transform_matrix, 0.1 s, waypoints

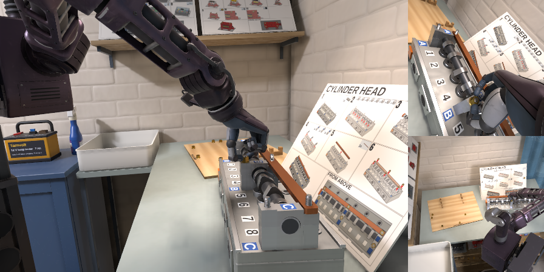R 237 -535 129, 0 0 -100, 94 -34 0, 8, tips 12 24 89, 18 53 91, 5 38 58, -8 35 52, -18 33 48. Base. Camera -202 -811 294, 74 64 -21, 65 -76 -5
matrix: 0.335 0.942 -0.002 0.237 0.942 -0.335 -0.001 -0.535 -0.002 -0.002 -1.000 0.129; gripper: 0.008; thumb: 0.012 0.024 0.089; index: 0.018 0.053 0.091; middle: 0.005 0.038 0.058; ring: -0.008 0.035 0.052; little: -0.018 0.033 0.048
base: 0.000 0.000 0.000

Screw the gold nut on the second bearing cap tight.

matrix: 0.336 0.942 0.001 0.237 0.942 -0.336 -0.003 -0.535 -0.002 0.002 -1.000 0.130; gripper: 0.000; thumb: 0.009 0.033 0.088; index: 0.020 0.044 0.089; ring: -0.008 0.035 0.051
base: 0.000 0.000 0.001
